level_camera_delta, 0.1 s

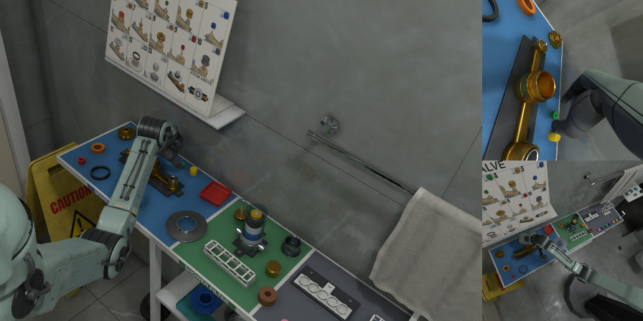R -91 944 1104, 47 87 16, -33 1 95, 26, tips 19 25 148, 20 88 150, 8 52 89, -14 48 79. Camera 988, 8 64 76, 99 -12 0

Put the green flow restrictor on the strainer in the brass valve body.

R502503501501499499499t500500500i500499500m500500500r500500500
